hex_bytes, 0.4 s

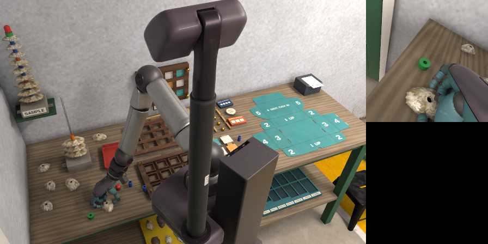R -311 1154 835, 9 98 -19, -93 2 -36, 30, tips 16 16 109, 16 78 109, 6 43 74, -10 40 66, -21 39 59. Base. Camera 1152, 0 64 77, 100 -1 0

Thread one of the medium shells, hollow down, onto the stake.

7FF801814800800800D9E80482A80D8067DE80E8017FE7DF8008007D87FD7FF7D8800800800
